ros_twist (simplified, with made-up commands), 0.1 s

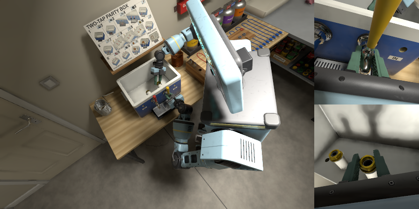R 467 -245 159, 6 59 -81, -60 -62 -50, 30. L 363 -145 163, 68 -64 -36, -68 -73 0, 23. Base. Camera 175 386 1079, 24 -42 -87, -96 -22 -16

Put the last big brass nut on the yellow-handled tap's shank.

right_twist: {linear: {x: -0.003, y: 0.017, z: -0.010}, angular: {x: 0.00, y: 0.00, z: 0.00}}
right_gripper: {position: 0.000}
left_twist: {linear: {x: 0.000, y: 0.000, z: 0.000}, angular: {x: 0.00, y: 0.00, z: 0.00}}
left_gripper: {position: 0.000}
cmd_vel: {linear: {x: 0.000, y: 0.000}, angular: {z: 0.00}}
